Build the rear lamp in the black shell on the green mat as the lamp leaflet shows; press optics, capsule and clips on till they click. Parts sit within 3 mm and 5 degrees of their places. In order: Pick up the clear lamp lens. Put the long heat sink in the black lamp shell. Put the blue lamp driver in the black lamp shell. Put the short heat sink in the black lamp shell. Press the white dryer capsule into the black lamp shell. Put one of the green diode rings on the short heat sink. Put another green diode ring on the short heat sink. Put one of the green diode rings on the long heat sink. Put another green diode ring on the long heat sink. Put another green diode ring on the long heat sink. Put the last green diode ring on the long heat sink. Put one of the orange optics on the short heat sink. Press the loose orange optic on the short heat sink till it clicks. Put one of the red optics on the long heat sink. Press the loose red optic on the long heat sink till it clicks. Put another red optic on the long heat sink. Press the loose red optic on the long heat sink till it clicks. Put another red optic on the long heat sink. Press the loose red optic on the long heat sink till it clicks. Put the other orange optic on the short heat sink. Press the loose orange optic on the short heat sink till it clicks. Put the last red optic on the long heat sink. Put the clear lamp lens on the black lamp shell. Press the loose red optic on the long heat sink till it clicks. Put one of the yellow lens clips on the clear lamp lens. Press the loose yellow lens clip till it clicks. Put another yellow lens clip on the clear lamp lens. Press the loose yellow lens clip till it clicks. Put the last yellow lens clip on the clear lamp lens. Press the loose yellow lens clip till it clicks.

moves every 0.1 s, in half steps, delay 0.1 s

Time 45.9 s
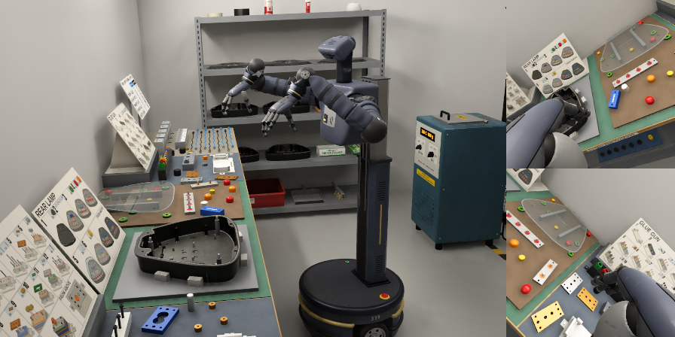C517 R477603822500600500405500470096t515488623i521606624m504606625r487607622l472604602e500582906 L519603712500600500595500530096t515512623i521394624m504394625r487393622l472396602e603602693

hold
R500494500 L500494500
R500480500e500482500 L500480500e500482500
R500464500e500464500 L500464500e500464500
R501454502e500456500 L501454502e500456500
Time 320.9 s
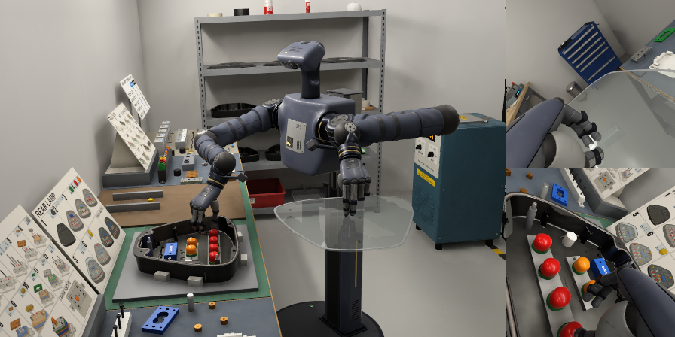C517 R456664630500600500430500429036t514520625i524572625m506572625r490540566l479539559e449616726 L558624561500598481501519598007t517464624i523442625m507443626r490457556l478458551e636579619

R497538503t501502500e501512504
R497542503t501502500
Rt502502500
R495530504t502502500
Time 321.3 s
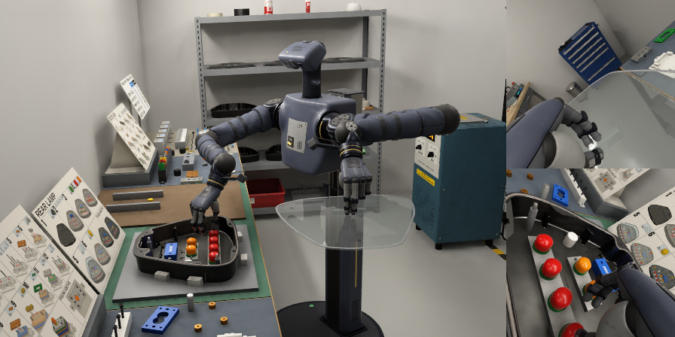C517 R456664630501600500430500429035t513521624i524572625m506572625r490540566l479539559e449615726 L559624562499598481501519598007t516464624i523442625m507442626r490457556l478458551e636579619

R494510502t503502501
R500496506
R509490513
R518492521
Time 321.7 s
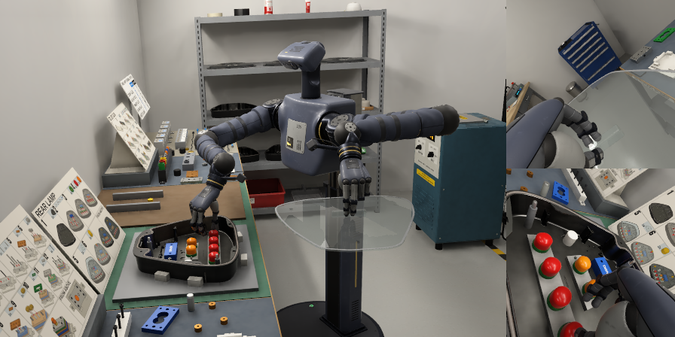C517 R456664631501600501430501429034t516523625i524572625m506572625r490540566l479539559e448615727 L558624561500598481501519598007t516464624i523442625m507442626r490457556l478458551e636579619

R524498524t500499500
R519512518t499499500
R508526509
R500530503
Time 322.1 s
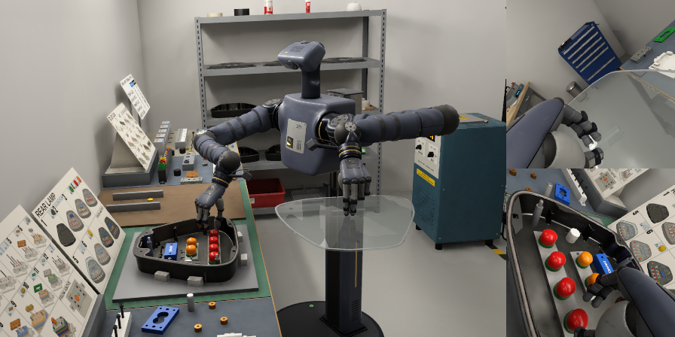C517 R460665635500600500430500429034t516522625i524572625m506572625r490540566l479539559e448617729 L558624561500598481501519598007t516464624i523442625m507442626r490457556l478458551e636579619

R498522501
R500510503
R501502502
hold
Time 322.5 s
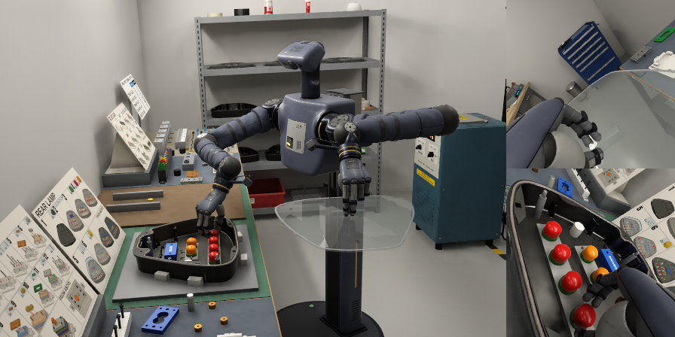C517 R460669635500600500430500429034t515522625i524572625m506572625r490540566l479539559e448619729 L558624561500598481501519598007t516464624i523442625m507442626r490457556l478458551e636579619

hold
Lt500480492i498511496m499509496
Rt500506500i500495500m500495500
hold
Rt500506500i500494500m501495500
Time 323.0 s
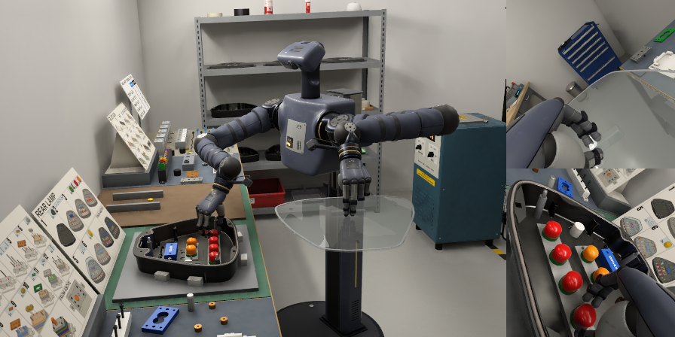C517 R460669635500600500430500429029t515525625i524569626m506569625r490540566l479539559e448619729 L558624561500598481501519598007t516464624i523442626m507442626r490457556l478458551e636579619

Rt500500499i500494500m501495500
Rt500503499i499499500m500499500
Rt501511497i499496498m499497498r500500499l500500499
Rt501521495i499493498m499494497r500500497l501500498
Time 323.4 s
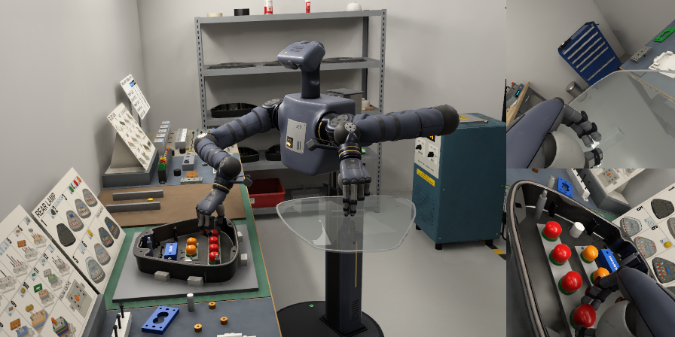C517 R460669635500600500430500429026t515525625i524566626m506566626r490540566l479539559e448619729 L558624561500598481501519598007t515464624i523442625m507442626r490457556l478458551e636579619

R500500503t502524493i499490497m500491497l501501497
R498498501m500491497r500500497
R498494501i498489497r500500497l501500498
R498492501r500500497l500500498e497488500
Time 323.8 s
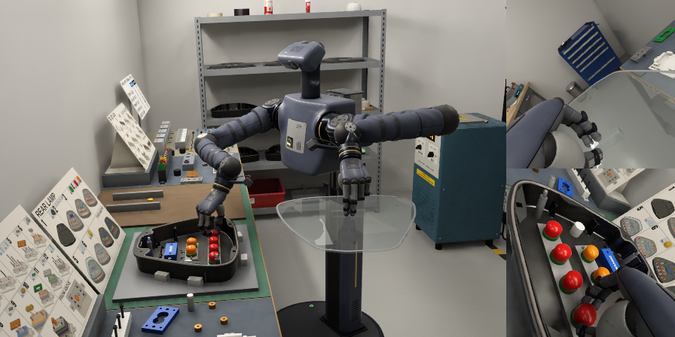C517 R460669635500600500430500429023t515528624i524566625m506566625r490540562l479540556e448619729 L558624561500598481501519598007t515464624i523442625m507442626r490457556l478458551e636579619

Rr500500497l500500498
Lt502481493m499510495
Rr500501497l500501498
hold
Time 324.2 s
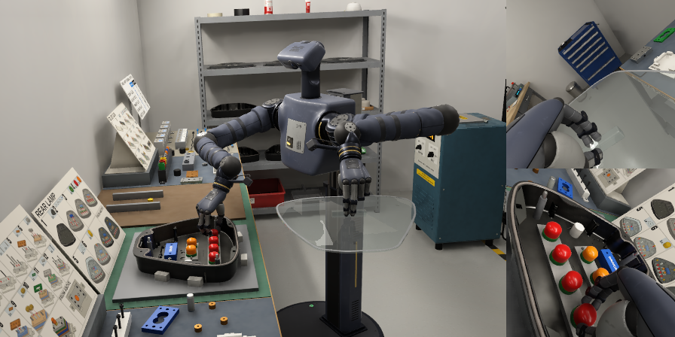C517 R460668635500600500430500429023t515528624i524566626m506566625r491540559l479540554e448617729 L558624561500598481501519598007t515464624i523442625m507442626r490457556l478458551e636579619

R498498501t501511497i499495498m500495498r500500499l500500499
R498500501t500501500i500501500m500499500r500499502l500499501
Rt500499500i500502500m500502500
Rt500498500i500503500m500503500r500500501
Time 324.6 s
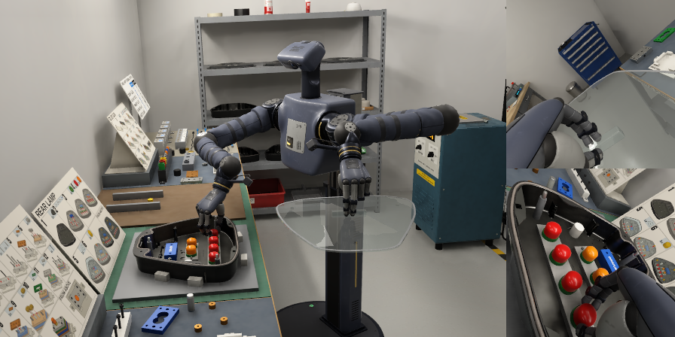C517 R460668635500600500430500429026t515526625i524567625m506566625r491540559l478540553e448618729 L558624561500598481501519598007t515464624i523442625m507442626r490457556l478458551e636579619

R501500502t500497500i500504500m500504500
R501500502t500495499i500506500m500505500r500500502l501500502
R501488502i500504500r500500503l501499502 L495496504
R501464502t500498500r500500504l501499503 L488496508
